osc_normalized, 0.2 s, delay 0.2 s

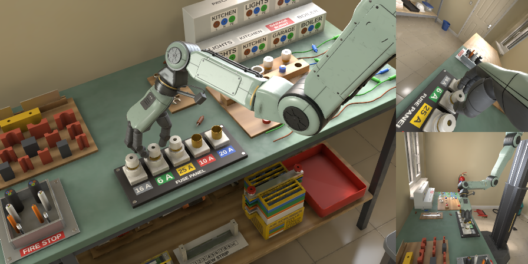R 523 304 93, 1 1 -100, -2 100 1, 35, tips 20 30 149, 31 83 150, 8 83 150, -13 48 79. Base. Camera -283 536 975, 64 -29 -71, -47 -88 -6

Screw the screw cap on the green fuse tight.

[0.000, 0.000, -0.003, -0.003, 0.001, 0.438, 0.40, 0.000, 0.000, 0.000, 0.000, 0.000, 0.000, 0.000, 0.000, 0.000, 0.000, 0.000, 0.000, 0.000, 0.000, 0.000]
